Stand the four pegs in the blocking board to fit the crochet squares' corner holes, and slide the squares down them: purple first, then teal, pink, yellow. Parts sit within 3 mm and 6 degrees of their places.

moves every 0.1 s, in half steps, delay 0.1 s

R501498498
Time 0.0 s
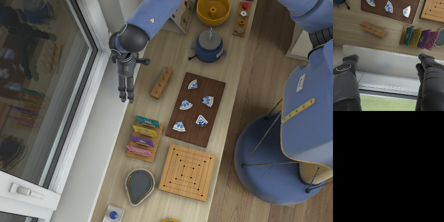C570 R456839406500600500485500401152t500408677i515590678m485590678e539732478

R501496498
R504490497e496498498
R504482497e496490498
R502476496e496482500
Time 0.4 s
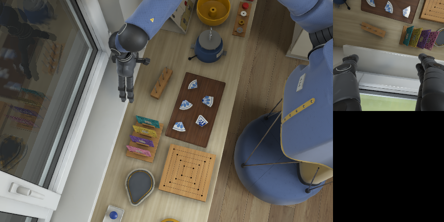C570 R456838406500600500485500401152t500408677i515590678m485590678e539731478

R502472496e494478499
R501466498e496472500
R501460498e496466498
R503452499e496462498
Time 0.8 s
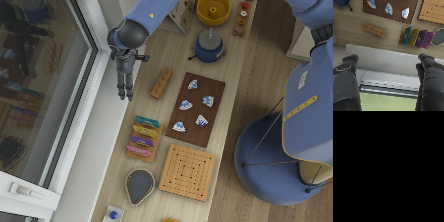C570 R456832406500600499485499401152t500408677i515590678m485590678e539726478

R504446497e499460497
R502450496e497462496
R502456496e495464497
R502456496e495464497
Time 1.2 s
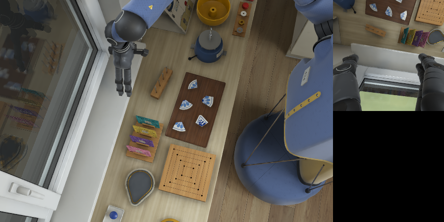C570 R456821406500600499485499401152t500408677i515590678m485590678e539716478

R502456496e496464498
R504458497e496466500
R503458499e496464500
R501456498e495464497
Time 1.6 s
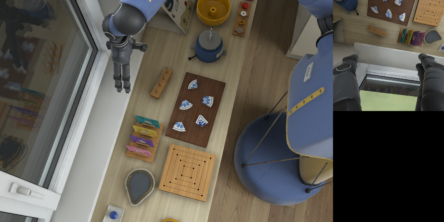C570 R456812406500600499485499401152t500408677i515590678m485590678e539708478

R502458496e495464497
R502458496e495464497
R502458496e496464500
R504456497e496464500
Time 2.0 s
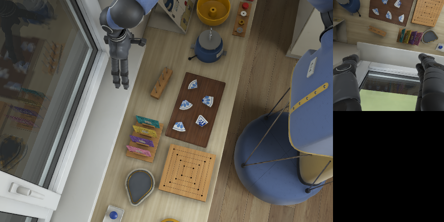C570 R456803406500600499485499401152t500408677i515590678m485590678e539699477

R504456497e496464498
R501456498e496466498
R501462498e494468499
R502458496e494464499
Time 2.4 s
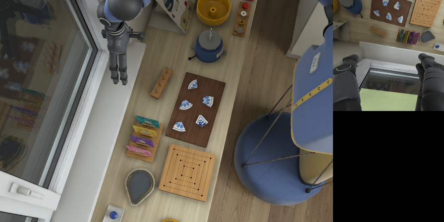C570 R456794406500600499484499401152t500408677i515590678m485590678e540690478

R502454496e496460498
R502454496e496462498
R504458497e494466499
R504454497e496462498
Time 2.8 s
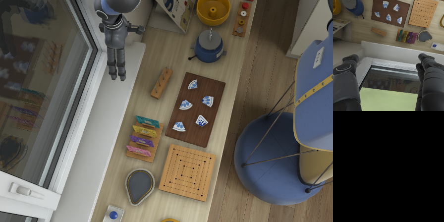C570 R456785406500600499485499401152t500408677i515590678m485590678e539681478

R502456496e496462498
R502458496e495464497
R502458496e494466499
R504456497e496464500
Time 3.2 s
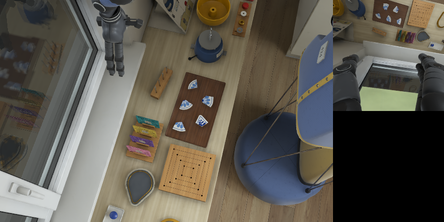C570 R456776406500600499485499401152t500408677i515590678m485590678e539672477

R504456497e496464498
R502458496e495466497
R502458496e495466497
R502458496e495464497
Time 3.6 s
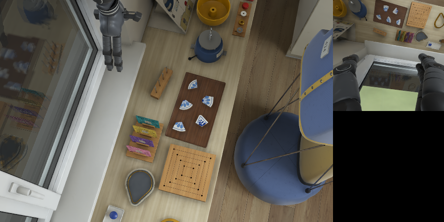C570 R456768406500600499484499401152t500408677i515590678m485590678e539663478

R504456497e496462498
R504456497e496464500
R502456496e494464499
R502456496e495464497
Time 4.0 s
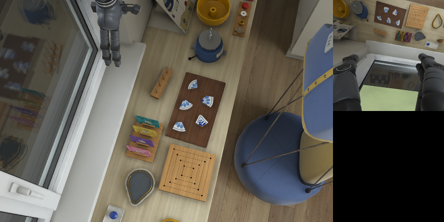C570 R456759406500600499485499401152t500408677i515590678m485590678e540654478

R502458496e495466497
R504458497e496466498
R504458497e496466498
R502458496e495466497
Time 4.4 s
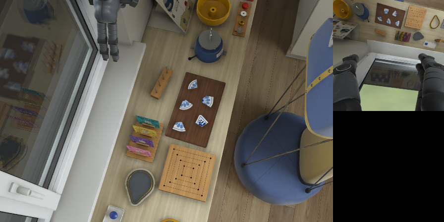C570 R456749406500600499485499401152t500408677i515590678m485590678e540643478

R502464496e492468498
R502470496e491470500
R504478497e493480501
R504484497e496490500
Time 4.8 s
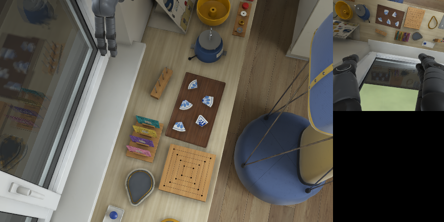C570 R456743406500600499485499401152t500408677i515590678m485590678e539637478

Re496498498
R501492498
hold
hold
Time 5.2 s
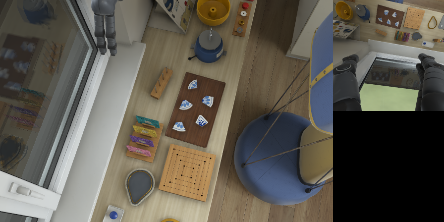C570 R456742406500600499485499401152t500408677i515590678m485590678e539635478

R505498496500502500500t500501500i500499500m500499500
R514508491493508501500t500509500i500491500m500491500
R525520486486514502500t500512500i500488500m500488500
R533532483480522503500t500511500i500489500m500489500
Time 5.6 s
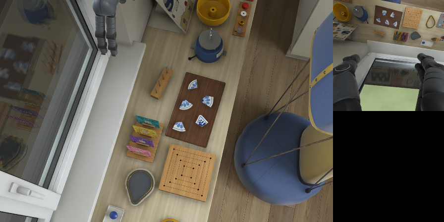C570 R458744404499600495479495402143t500416677i515582679m485582679e539638484

R541542481473528504500t500508499i500490499m500490499
R543548482471530503500t500506500i500489500m500489500
R542550484471530503500t500506500i500489500m500489500
R542554484470530502500t500506500i500489500m500489500e518586604
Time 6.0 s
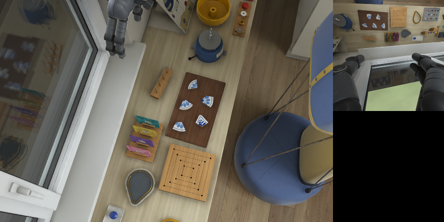C570 R466755401493597476459476412121t500426677i515569678m485569678e541654506

R541558485469530504500t500507500i500489500m500489500
R541560490469530504500t500508500i500489500m500489500
R540562496470530502500t500508500i500489500m500489500
R538564500471530503500t500509500i500488500m500488500e537598589
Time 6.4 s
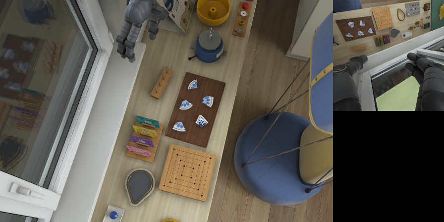C570 R473766399485591460443459428101t500433677i515557678m485557678e544667521

R538566501470530505500t500509500i500488500m500488500e543598583
R538568504469530504500t500509500i500488500m500488500e549602579
R537570506470530502500t500509500i500488500m500488500
R536572509471530503500t500509500i500488500m500488500
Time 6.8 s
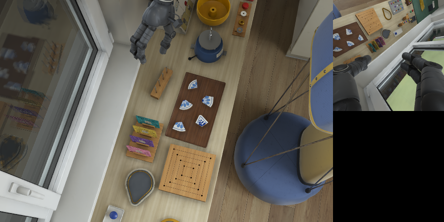C570 R481781400472580447431445453077t500444677i515543678m485543678e552687538

R534572513470528505500t500511500i500488500m500488500
R532574517470528505500t500511500i500487500m500487500e569608563
R530574520470530505500t500512500i500487500m500487500e572604557
R528574519471530503500t500512500i500494500m500494500e575610550
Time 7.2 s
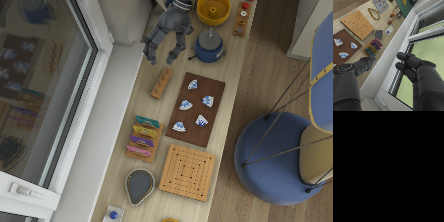C570 R487798405455565439425436486046t500458677i515527678m485527678e567714554

R527574521471530503500t500513500i500494500m500494500e576606541
R525570522473528504500t500513500e570586534
R524570524473528504500t500506499i500498499m500498499e569582529
R521566524472528506500t500508498i500493498m500493498e568588521
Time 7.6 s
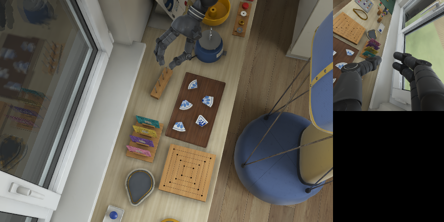C570 R492814410441552438426435515026t500473677i515521678m485521678e580734561

R520566526473528504500t500505500i500499500m500499500e564590515
R518566525475526505500t500507498i500496499m500496499e557590507
R518566527475528505500t500500501i500502501m500502501e549586501
R517566529473528504500t500500501e544586493
